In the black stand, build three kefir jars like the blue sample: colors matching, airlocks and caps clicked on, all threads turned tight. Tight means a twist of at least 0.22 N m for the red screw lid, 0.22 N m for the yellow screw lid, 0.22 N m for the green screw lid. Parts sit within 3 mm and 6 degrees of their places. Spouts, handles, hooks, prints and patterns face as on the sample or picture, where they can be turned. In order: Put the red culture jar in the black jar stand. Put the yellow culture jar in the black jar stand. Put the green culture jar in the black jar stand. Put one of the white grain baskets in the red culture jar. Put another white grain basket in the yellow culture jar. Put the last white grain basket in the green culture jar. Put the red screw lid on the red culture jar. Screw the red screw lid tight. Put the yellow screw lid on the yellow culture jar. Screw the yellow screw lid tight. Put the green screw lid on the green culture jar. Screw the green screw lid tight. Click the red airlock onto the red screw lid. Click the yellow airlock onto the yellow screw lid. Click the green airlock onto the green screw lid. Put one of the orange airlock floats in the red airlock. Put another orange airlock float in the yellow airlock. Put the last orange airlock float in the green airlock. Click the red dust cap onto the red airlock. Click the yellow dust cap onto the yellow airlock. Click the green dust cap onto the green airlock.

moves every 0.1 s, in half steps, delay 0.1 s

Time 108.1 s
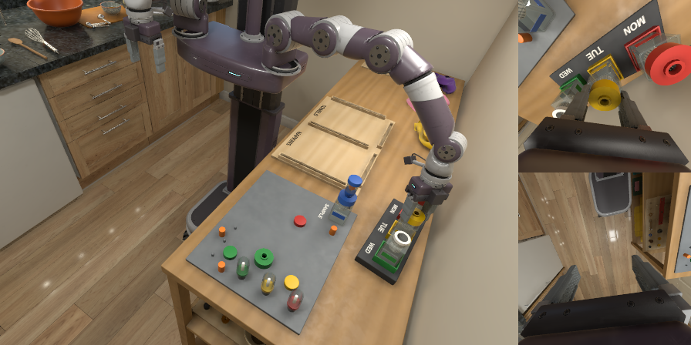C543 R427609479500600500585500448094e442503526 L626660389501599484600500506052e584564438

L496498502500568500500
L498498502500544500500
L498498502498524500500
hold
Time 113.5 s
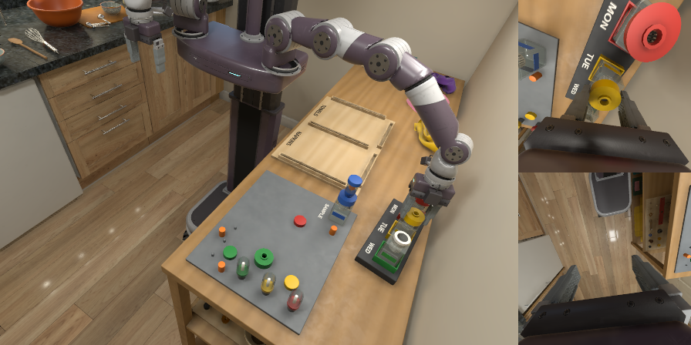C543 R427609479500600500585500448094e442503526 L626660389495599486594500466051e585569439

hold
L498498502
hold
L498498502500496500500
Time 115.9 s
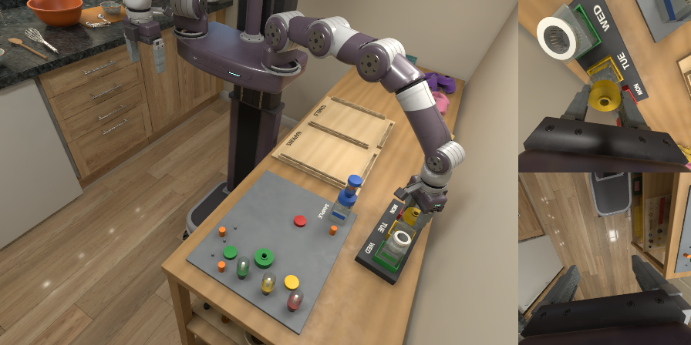C543 R427609479500600500585500448094e442503526 L627660389515599503485500599051e579568433

hold
L500498502498508500494
L500498500498522500500
L500498500500546498500
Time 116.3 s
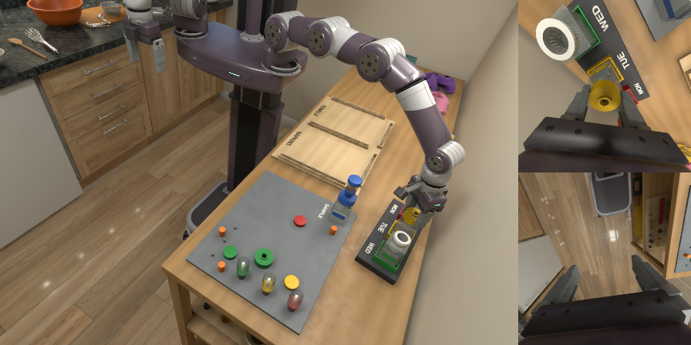C543 R427609479500600500585500448094e442503526 L627660389515599501490500599051e579568434

L500498500500570498500
L500498500500584500500
L500498500500586500500
L498498500500586500500
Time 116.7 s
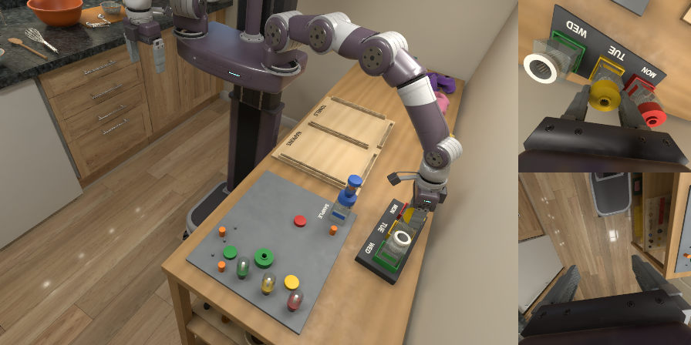C543 R427609479500600500585500448094e442503526 L627660389514599493543500591051e580565435

L498498500500588500500
L498498500500588500500
L496498500498586498500
L496498502498584498500
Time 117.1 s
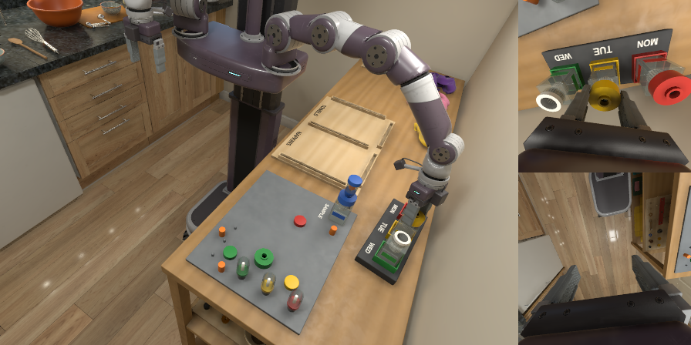C543 R427609479500600500585500448094e442503526 L627660389506599486589500545051e582564437

L496498502500580500500
L496498500500570500500
L496498500498560500500
L496498502498552500500
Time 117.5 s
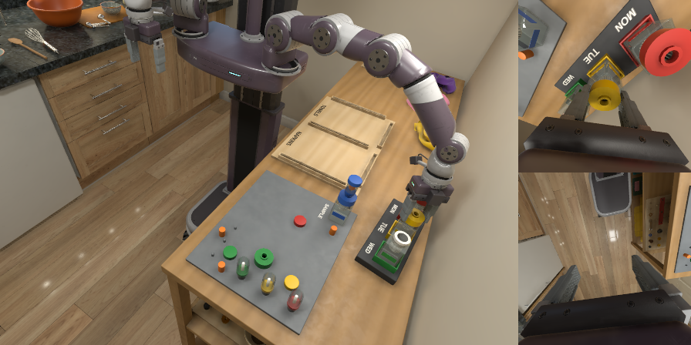C543 R427609479500600500585500448094e442503526 L626660389498599485600500491052e584567439

L496498502500542500500
L498498504500532500500
L498498504500522500504
L498498504500514500500
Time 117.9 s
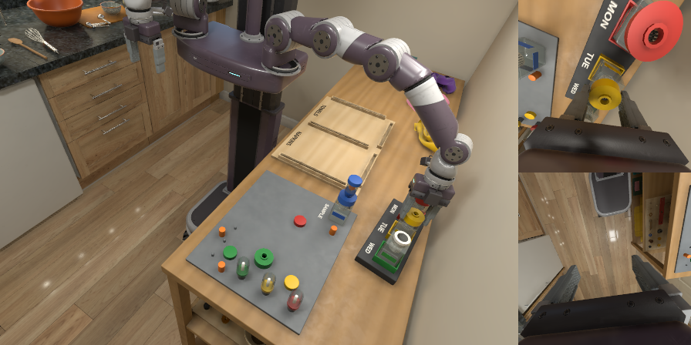C543 R427609479500600500585500448094e442503526 L626660389494599485594500465052e585570439

L498498502
hold
hold
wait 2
L498498502500502500516
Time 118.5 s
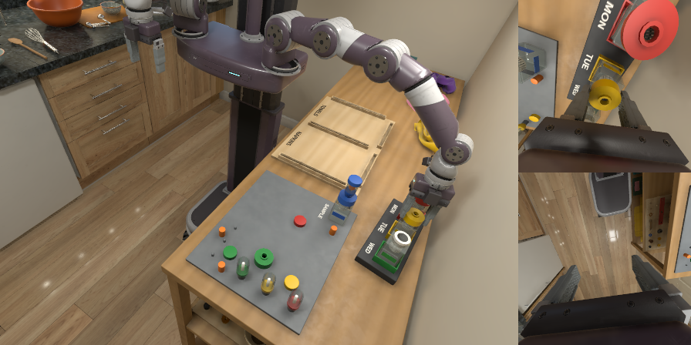C543 R427609479500600500585500448094e442503526 L626660389494599486593500462052e586570439

hold
hold
hold
L498494502
L498480502
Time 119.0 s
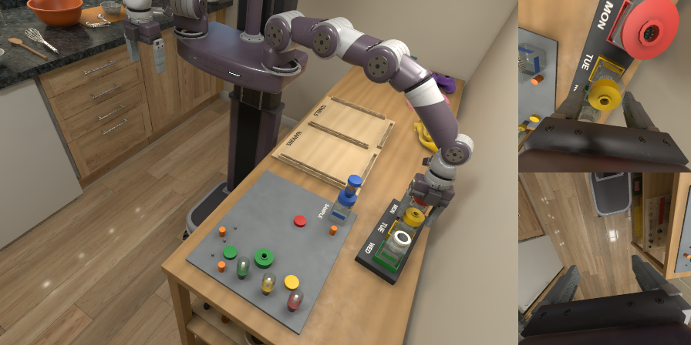C543 R427609479500600500585500448094e442503526 L626660389494599486592500461068e585571439

L498464502
L494446502
L484438499
L454452492500496500500
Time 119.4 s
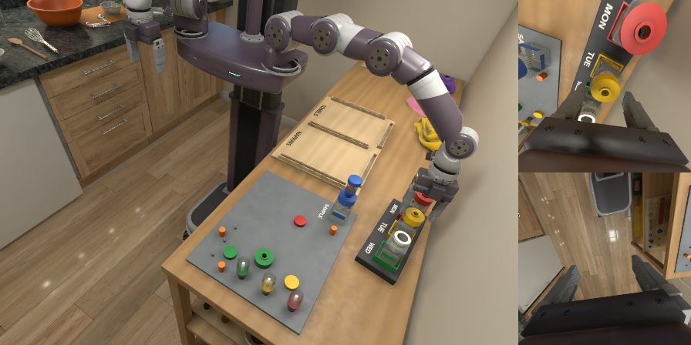C543 R427609478500600500585500448094e442503526 L626653388494599485592500461068e585564439

L421474484498490502500
L393492477496484502500
L377508474496482502500
L373518472496480502500
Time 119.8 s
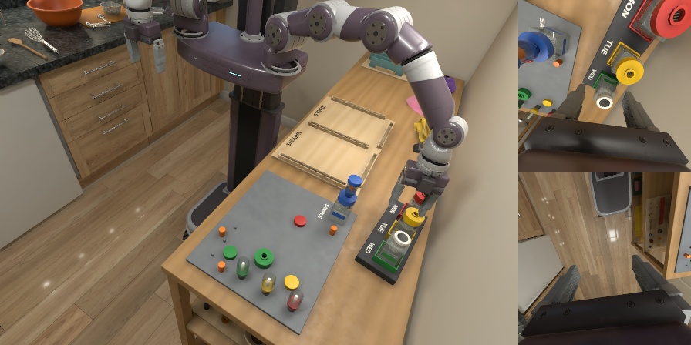C543 R427609479500600500585500448094e442503526 L610647385495598483595500468068e576551438

Re500502500 L375524472496478502500e440476467
L377528474496478502500
L377532474496478502500
L377536474496478502500
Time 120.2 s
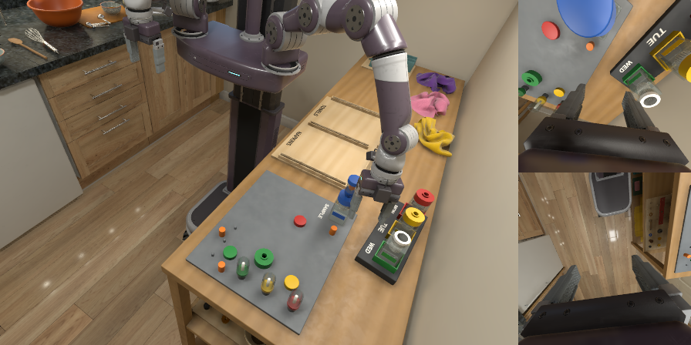C543 R427609478500600500585500448094e442503526 L583653378497598480599500484068e562545431

L377536474496478502500
L379538474494476500500
L381540476494476500500
L381544476496478500500
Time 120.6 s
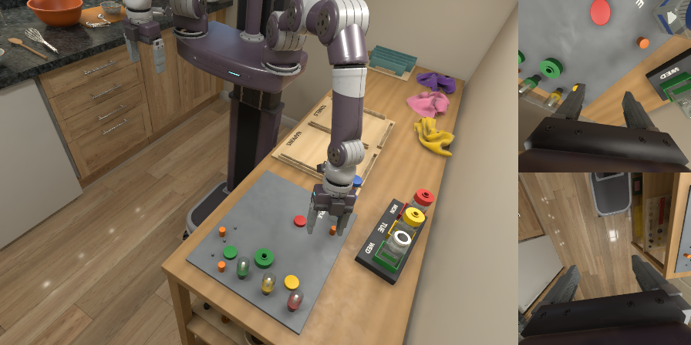C543 R427609478500600500585500448094e442503526 L556661372501597477600499502068e546548424

L385546476496480500500
L397544477494482500500
L413540482496484500500
L441532489496488500500
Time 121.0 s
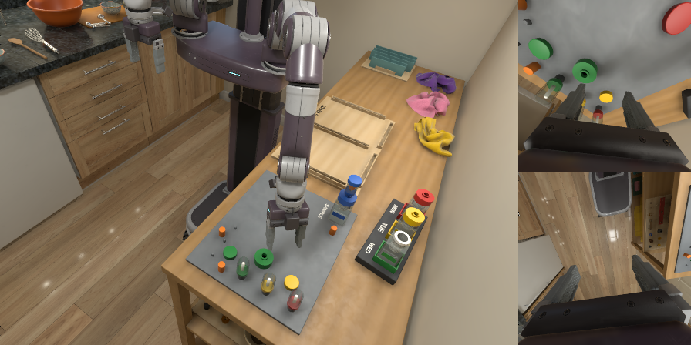C543 R427609478500600500585500448094e442503526 L531671366505597474598500517068e528557419

L470522495496494500500
L488512499
L498506500
hold
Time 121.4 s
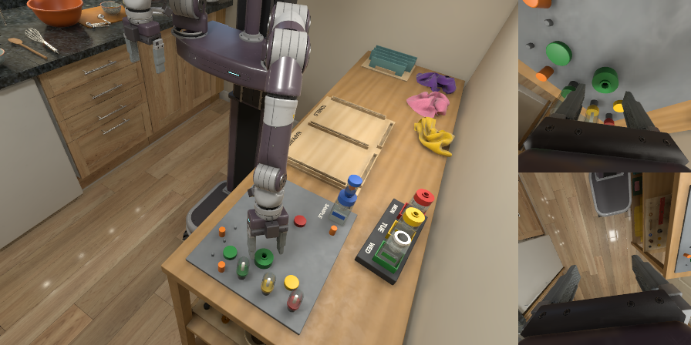C543 R427609478500600500585500448094e442503526 L523677365507596473597500523068e522563418

hold
L500498502
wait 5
L502498504
hold
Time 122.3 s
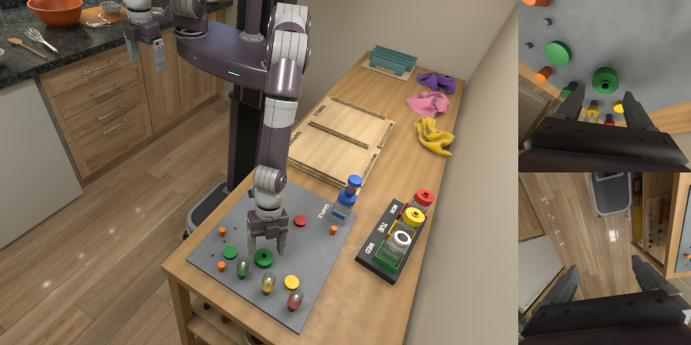C543 R427609478500600500585500448094e442503526 L523677364506596473597500523068e522563418

hold
L498500502
L498512502
L498524504
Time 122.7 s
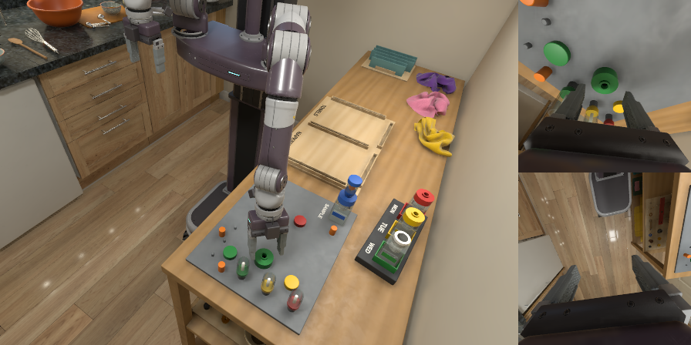C543 R427609478500600500585500448094e442503526 L523678365506596473597500523068e522564418

L500532504
L500534504
L500522502
L500510502
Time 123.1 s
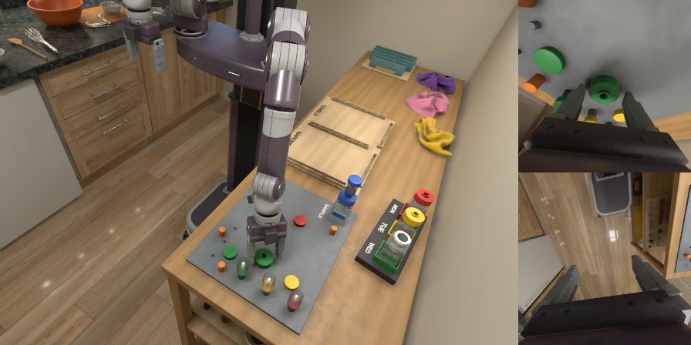C543 R427609478500600500585500448094e442503526 L523685365506596473597500523068e522570417

L500502502
hold
hold
hold
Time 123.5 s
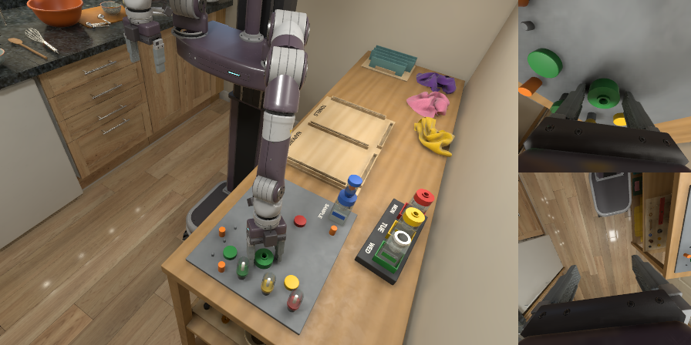C543 R427609478500600500585500448094e442503526 L523686365506596473597500523068e522572417

L498498502500500500478
hold
hold
hold
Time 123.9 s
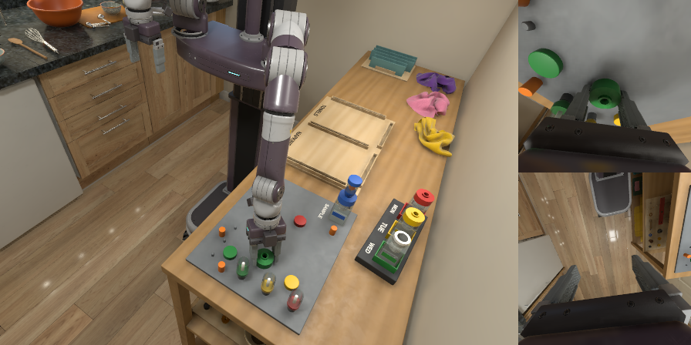C543 R427609478500600500585500448094e442503526 L523686365506596473597500523051e522572417

L500488504
L500474504
L512454503500496500500
L532432502500492500500
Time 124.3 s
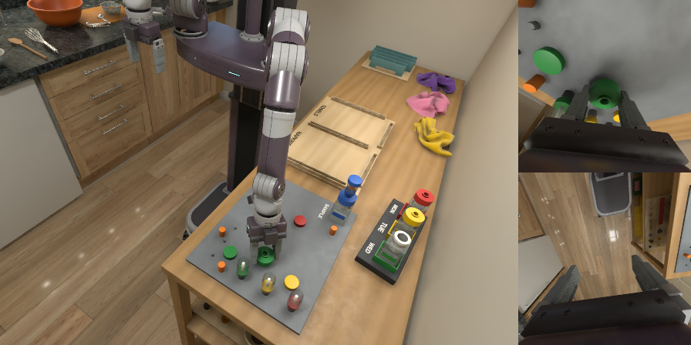C543 R427609478500600500585500448094e442503526 L523683365506596473597500523051e522569417

L560422505500484500500
L592424508500472500500
L612434507502460500500
L623440508502450500500
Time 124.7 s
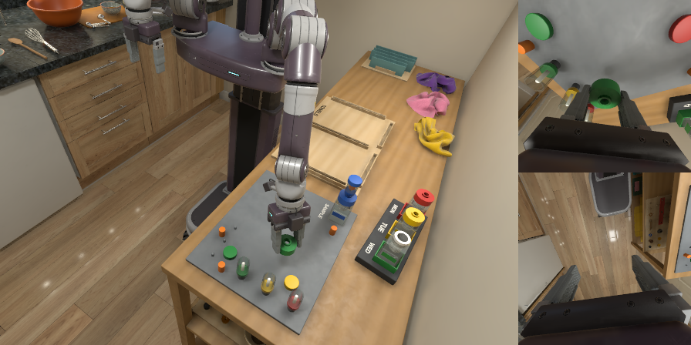C543 R427609479500600500585500448094e442503526 L539667366510596474592501539051e529556419

L627446508500446500500
L629450508500446498500
L631454508500444498500
L631458510500444498500
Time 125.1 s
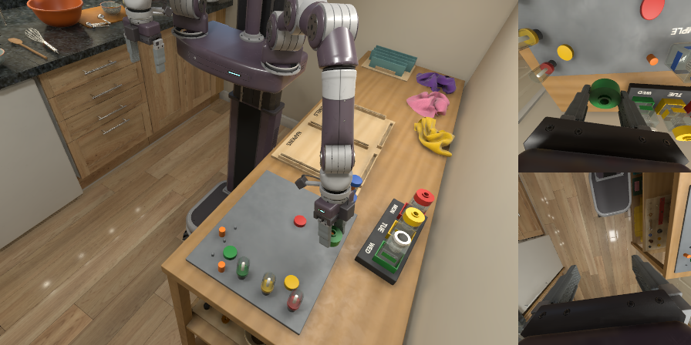C543 R427609478500600500585500448094e442503526 L566656367519596480570501572051e543549423

L631462510502444498500
L631464510502444498500
L625470510500448498500
L615478510498456498500
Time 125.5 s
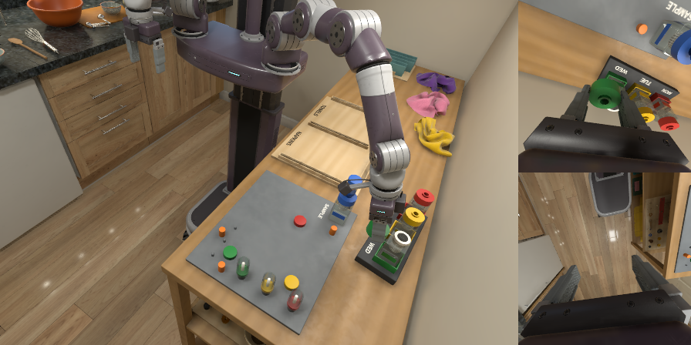C543 R427609478500600500585500448094e442503526 L595649368525596491534500594051e556552425

L589488510498466498500
L556498507500476498500
L530504503500486498500
L510506502
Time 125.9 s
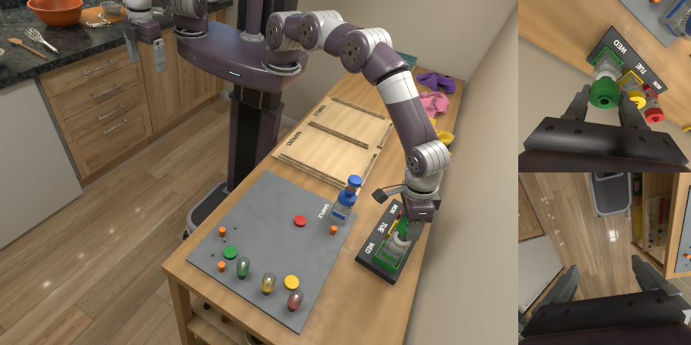C543 R427609478500600500585500448094e442503526 L612648370527596497512500599051e565560426

L502502502
hold
hold
L498498504
hold
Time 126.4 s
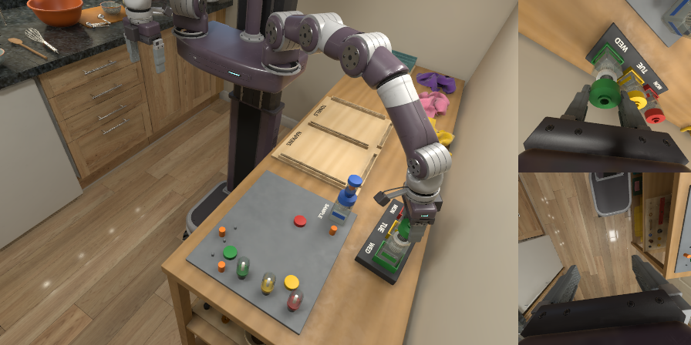C543 R427609478500600500585500448094e442503526 L612649370527596497511500599051e566563426

hold
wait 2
L500508502
L500518504
L498526504
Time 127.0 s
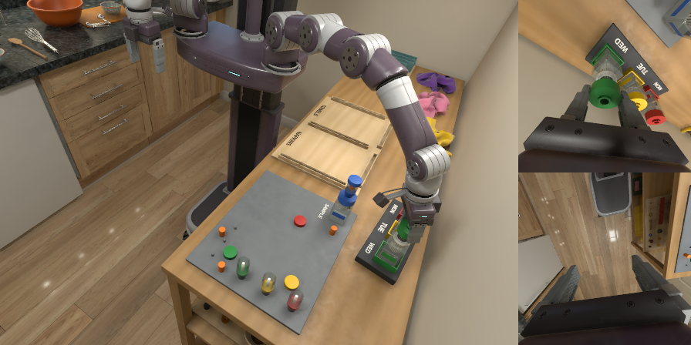C543 R427609478500600500585500448094e442503526 L612650370527596497511500599051e566563425

L498532504
L498532502
L498526502
L498514502
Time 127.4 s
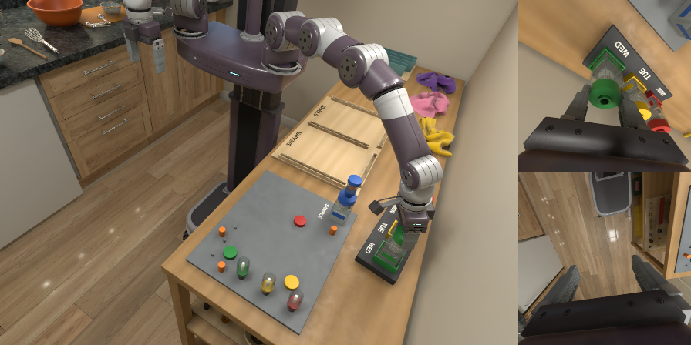C543 R427609478500600500585500448094e442503526 L612657370527596497511500599051e566569425

L498506504
hold
hold
hold
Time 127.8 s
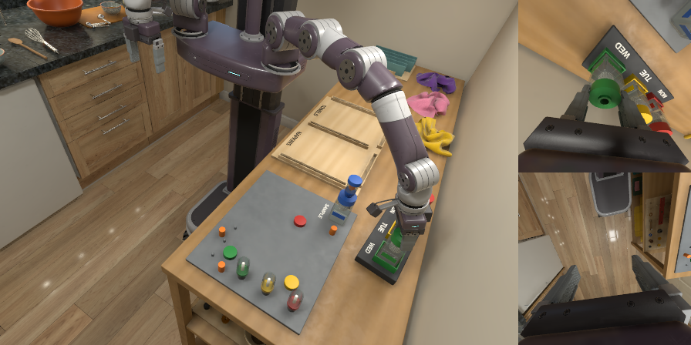C543 R427609479500600500585500448094e442503526 L612659370528596497511500599051e566570425

L500500502500516500500
L500500502500534500500
L500500500500558500500
L500500500500580500500
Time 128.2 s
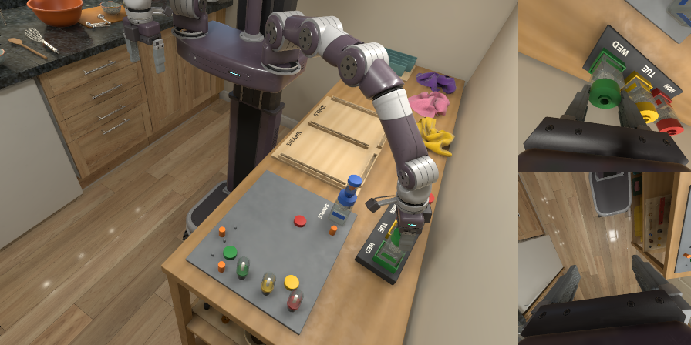C543 R427609479500600500585500448094e442503526 L612659370527596492529500596051e567568425

L500500500500590502500
L498500500500592500500
L496502500500590500500
L496502500500592500500
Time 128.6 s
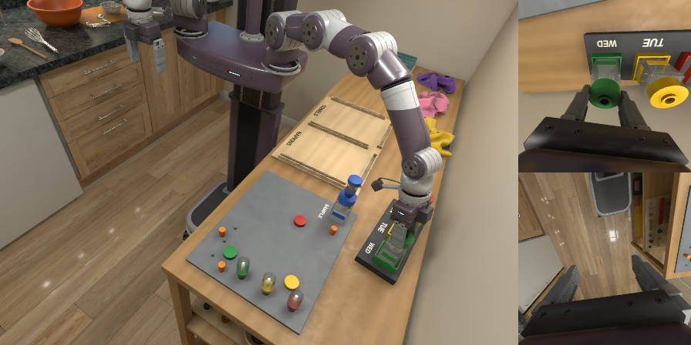C543 R427609479500600500585500448094e442503526 L611659369515596477583500556051e571563429

L496502502500592500500
L496500502500590500500
L496500502500584498500
L496500504500576498500
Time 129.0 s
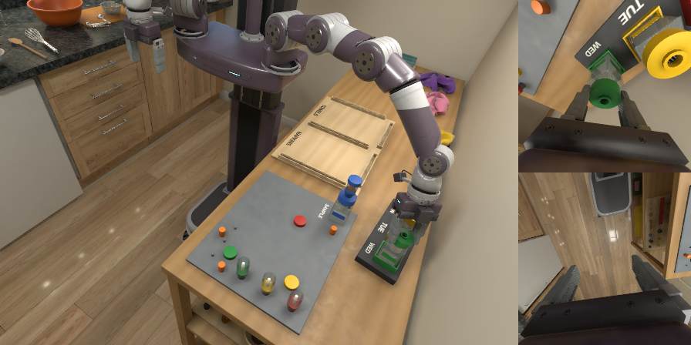C543 R427609478500600500585500448094e442503526 L611659369497596472600501491051e576567431

L498500504500556498500
L498500504500534500500
L498500504500516500500
hold
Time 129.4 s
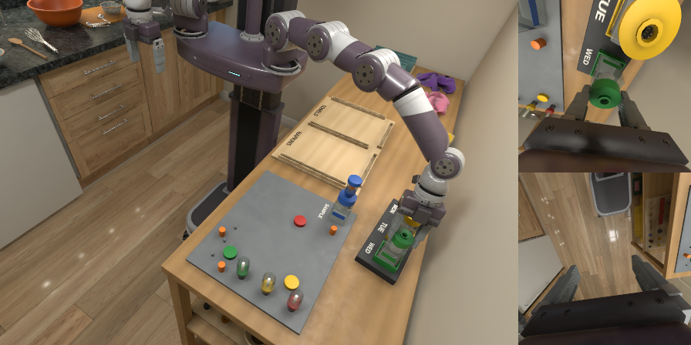C543 R427609479500600500585500448094e442503526 L610659369487596475590500456051e578574432

hold
L500500502502500500511
hold
L498498502500496500500
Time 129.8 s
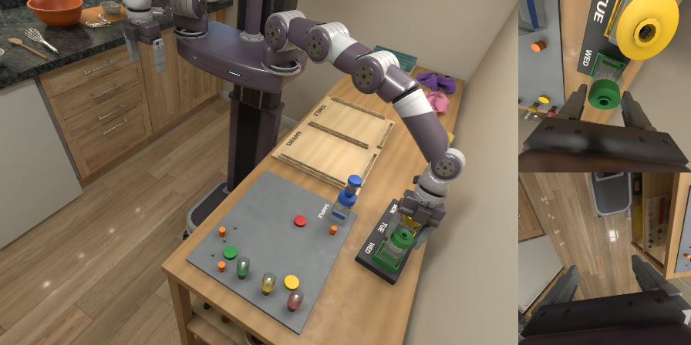C543 R427609479500600500585500448094e442503526 L611660369487596476589500455062e578575432

L498496502500484500500
L498494502502468498500
L500496504506440498500
L502498504506418500500
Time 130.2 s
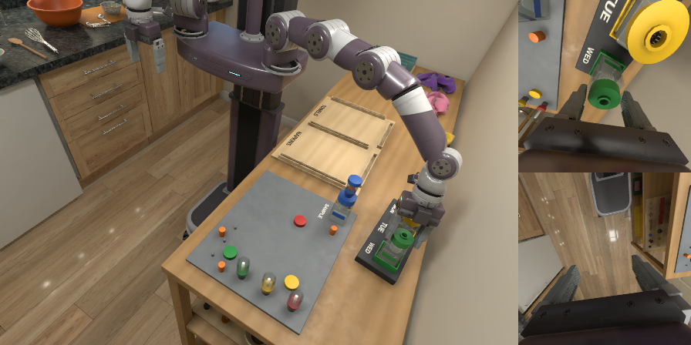C543 R427609479500600500585500448094e442503526 L611659369493597475596500473062e577572432

L502498504506410500500
L502496504508406502500
L500498504508406504500
L500498504506408504500
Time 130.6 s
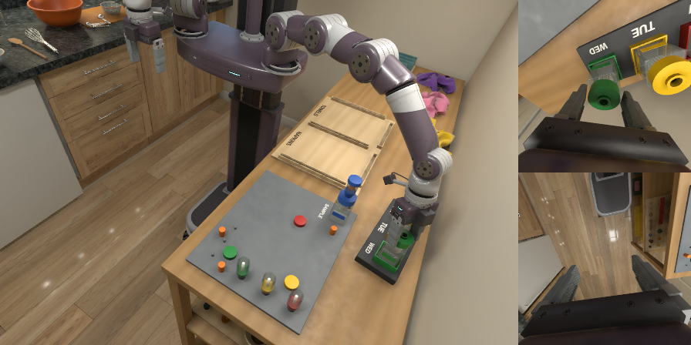C543 R427609479500600500585500448094e442503526 L611659369508598481592501540062e573567430

L500498504506406504500
L500498506504406504500
L500496506502416504500
L498496504500428502500
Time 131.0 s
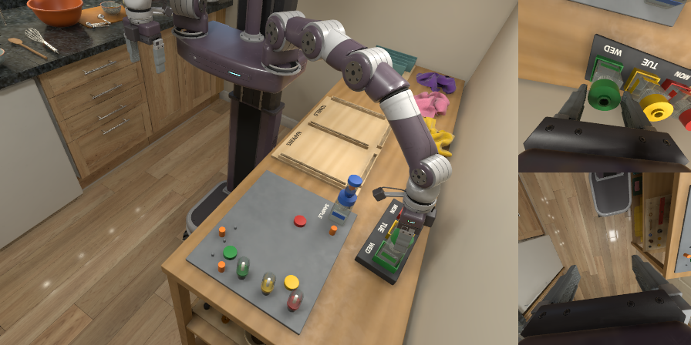C543 R427609478500600500585500448094e442503526 L612659370514599493544500590062e570571427

L498498504500448500500
L498498506500470500500
L498498506500486500500
hold
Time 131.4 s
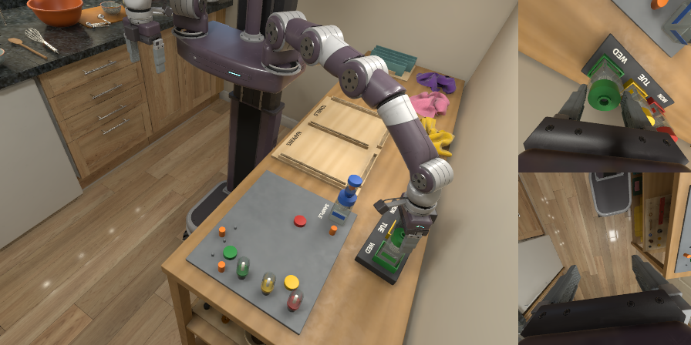C543 R427609478500600500585500448094e442503526 L611660370515599498512500599062e569576426

hold
L498496502500500500484
hold
hold
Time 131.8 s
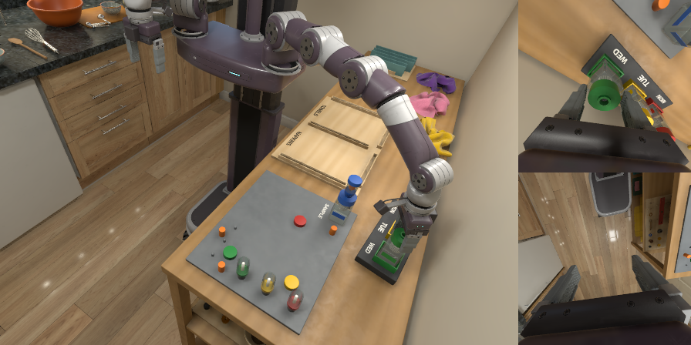C543 R427609478500600500585500448094e442503526 L611659370515599498511500599051e569576425

hold
L500498504500504500500
L500498502500516500494
L500498502500532500500
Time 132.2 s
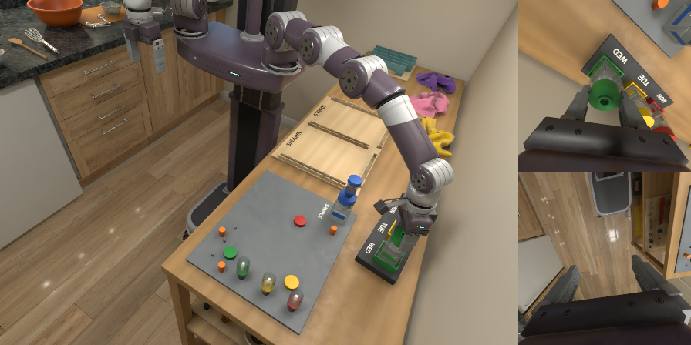C543 R427609478500600500585500448094e442503526 L611659370515599498514500599051e569576425

L500498502498558500500
L500498502498580500500
L498498500500590500500
L498498500500594500500
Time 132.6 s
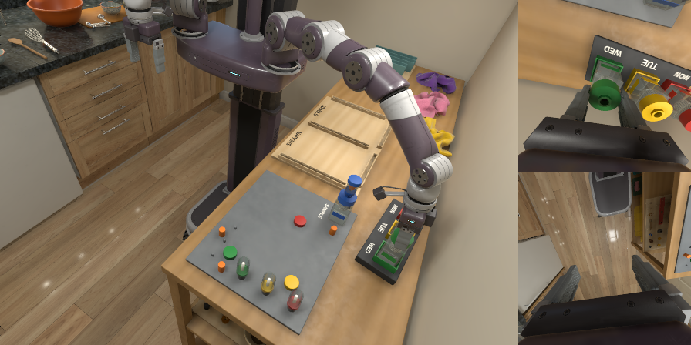C543 R427609479500600500585500448094e442503526 L611659370512599490559500581051e571571427

L498498502500592500500
L498498502500590500500
L496498502500586500500
L496498502500576500500
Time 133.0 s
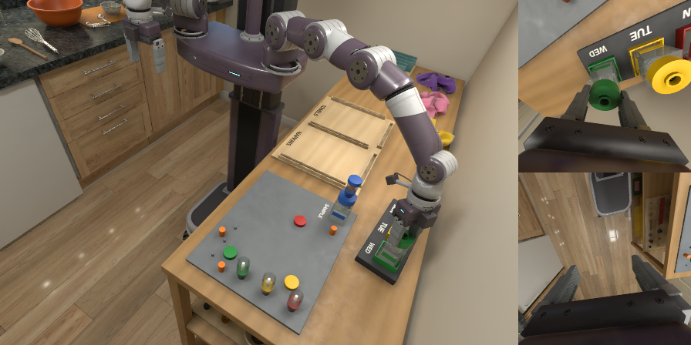C543 R427609478500600500585500448094e442503526 L611660369503599485597500524051e573571429

L498498502500556500500
L498498504500534500500
L498498504498516500500
hold
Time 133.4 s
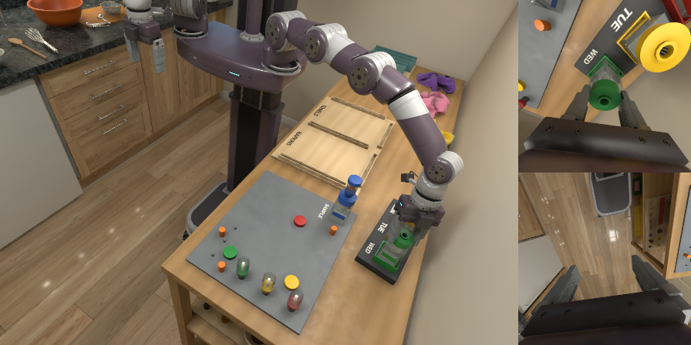C543 R427609478500600500585500448094e442503526 L611660369498599485599501488051e575575429

hold
L498498502500500500500
hold
L498498502500500500511
hold
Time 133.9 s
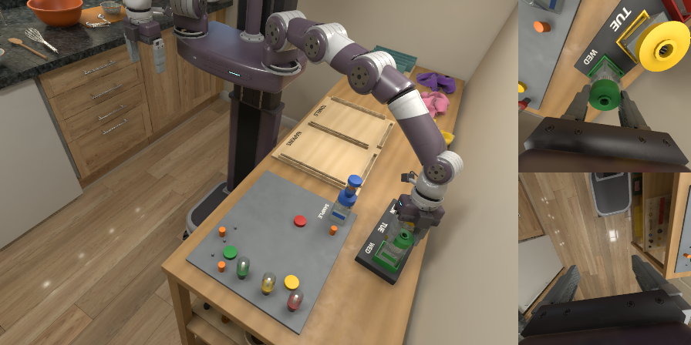C543 R427609478500600500585500448094e442503526 L611660369498599485599500487051e575574429

hold
hold
L498496504500492500500
L500496504500478500500
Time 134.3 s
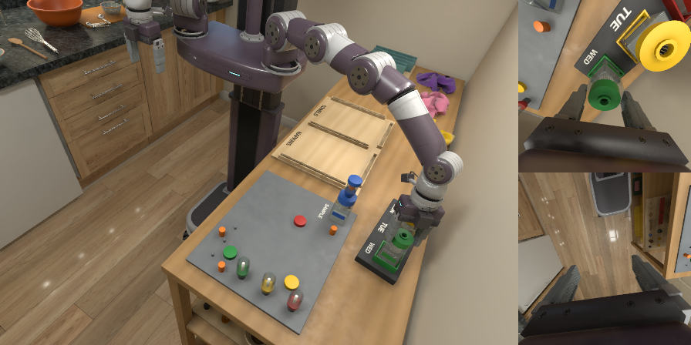C543 R427609478500600500585500448094e442503526 L611660369498599485599500487062e575575429

L500496502500454500500
L500498502500426500500
L500498504500410500500
L500496504500406500500
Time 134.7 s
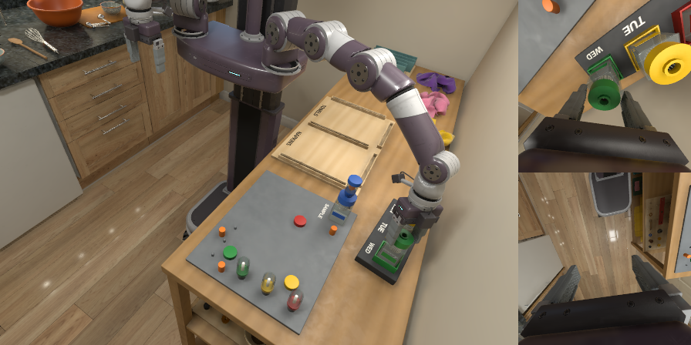C543 R427609478500600500585500448094e442503526 L611660369503599485598500522062e574572429

L500496504500406500500
L500496504500406498500
L500498504500410500500
L500498504500420500500
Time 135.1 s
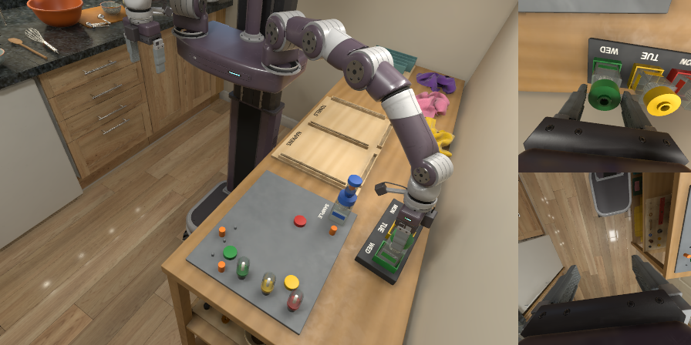C543 R427609478500600500585500448094e442503526 L611660370513599491559500581062e571571427

L500498504500438500500
L498498504500458500500
L498496506500478500500
L498496506500492500500
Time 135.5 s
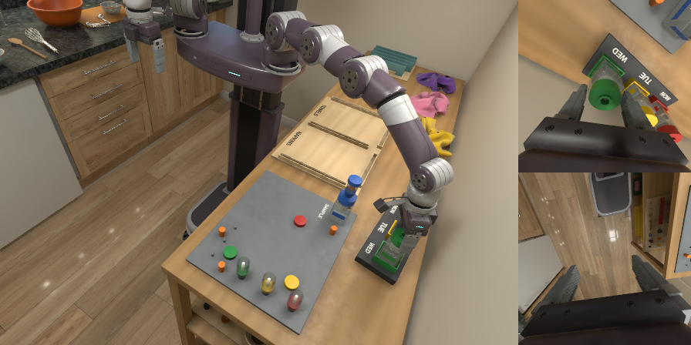C543 R427609478500600500585500448094e442503526 L611660370515599498515500599062e569576426

hold
hold
L500498502
hold
